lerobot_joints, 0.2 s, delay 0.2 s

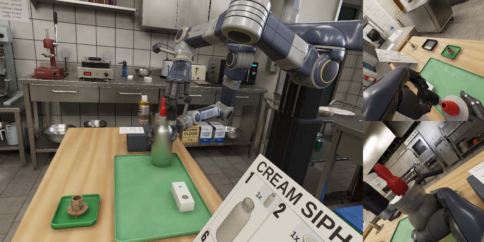R joints 87 19 -120 99 33 -7 66, 482 22 957, 28 94 -18, 96 -28 2, 63, tips 16 9 124, 21 91 126, 5 83 125, -13 89 121, -27 96 106. L joints 5 109 -99 86 87 -112 140, 464 52 1090, 0 0 -100, -44 -90 0, 26, tips 15 -26 124, 24 -66 124, 6 -68 124, -10 -40 64, -21 -39 58. Torso joints 622. Base. Camera 664 758 1266, -30 -90 -30, -95 29 9
{"right_j1.pos": 87.0, "right_j2.pos": 18.9, "right_j3.pos": -120.0, "right_j4.pos": 99.1, "right_j5.pos": 33.2, "right_j6.pos": -7.1, "right_j7.pos": 65.6, "right_grip.pos": 66, "right_thumb_x.pos": 15.8, "right_thumb_y.pos": 9.5, "right_thumb_z.pos": 124.4, "right_index_x.pos": 20.8, "right_index_y.pos": 91.4, "right_index_z.pos": 126.0, "right_middle_x.pos": 4.6, "right_middle_y.pos": 83.4, "right_middle_z.pos": 125.0, "right_ring_x.pos": -12.9, "right_ring_y.pos": 88.5, "right_ring_z.pos": 121.4, "right_little_x.pos": -26.9, "right_little_y.pos": 96.1, "right_little_z.pos": 106.4, "left_j1.pos": 4.6, "left_j2.pos": 109.3, "left_j3.pos": -99.4, "left_j4.pos": 86.4, "left_j5.pos": 86.8, "left_j6.pos": -111.5, "left_j7.pos": 139.7, "left_grip.pos": 27, "left_thumb_x.pos": 14.6, "left_thumb_y.pos": -26.3, "left_thumb_z.pos": 123.9, "left_index_x.pos": 23.6, "left_index_y.pos": -66.3, "left_index_z.pos": 124.5, "left_middle_x.pos": 6.2, "left_middle_y.pos": -68.1, "left_middle_z.pos": 124.4, "left_ring_x.pos": -9.7, "left_ring_y.pos": -40.3, "left_ring_z.pos": 64.5, "left_little_x.pos": -21.3, "left_little_y.pos": -39.0, "left_little_z.pos": 57.6, "t1.pos": 622.4, "forward.pos": 0.0, "left.pos": 0.0, "turn_left.pos": 0.0}

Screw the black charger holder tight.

{"right_j1.pos": 87.0, "right_j2.pos": 19.1, "right_j3.pos": -120.1, "right_j4.pos": 98.9, "right_j5.pos": 33.9, "right_j6.pos": -7.3, "right_j7.pos": 66.2, "right_grip.pos": 50, "right_thumb_x.pos": 12.0, "right_thumb_y.pos": 35.7, "right_thumb_z.pos": 121.2, "right_index_x.pos": 21.0, "right_index_y.pos": 84.4, "right_index_z.pos": 127.0, "right_middle_x.pos": 4.5, "right_middle_y.pos": 82.5, "right_middle_z.pos": 124.9, "right_ring_x.pos": -13.0, "right_ring_y.pos": 88.4, "right_ring_z.pos": 121.4, "right_little_x.pos": -25.2, "right_little_y.pos": 86.0, "right_little_z.pos": 109.6, "left_j1.pos": 5.6, "left_j2.pos": 109.6, "left_j3.pos": -98.9, "left_j4.pos": 88.1, "left_j5.pos": 85.6, "left_j6.pos": -110.3, "left_j7.pos": 137.0, "left_grip.pos": 11, "left_thumb_x.pos": 17.7, "left_thumb_y.pos": -55.7, "left_thumb_z.pos": 113.9, "left_index_x.pos": 21.7, "left_index_y.pos": -52.9, "left_index_z.pos": 120.5, "left_middle_x.pos": 6.1, "left_middle_y.pos": -53.6, "left_middle_z.pos": 119.4, "left_ring_x.pos": -9.6, "left_ring_y.pos": -39.9, "left_ring_z.pos": 60.5, "left_little_x.pos": -20.3, "left_little_y.pos": -40.0, "left_little_z.pos": 54.5, "t1.pos": 622.3, "forward.pos": 0.0, "left.pos": 0.0, "turn_left.pos": 0.0}
